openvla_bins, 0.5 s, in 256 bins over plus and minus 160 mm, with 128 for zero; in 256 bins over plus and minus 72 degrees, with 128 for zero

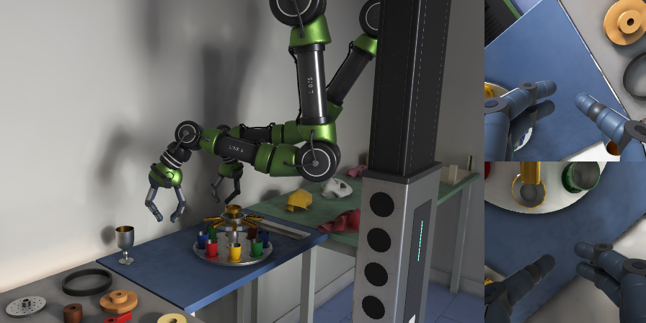R -74 140 1623, -28 95 14, -92 -23 -30, 19, tips 0 -19 145, 12 18 147, -12 18 146. L -210 151 1209, -2 98 21, -99 2 -16, 19, tips 0 19 145, 12 -17 146, -12 -18 147. Base. Camera 1410, 1 -98 -21

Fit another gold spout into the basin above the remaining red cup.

196 146 194 122 201 130 40 128 128 128 128 128 128 128 128 128 128 128 128 128 128 128 39 128 128 128 128 128 128 128 128 128 128 128 128
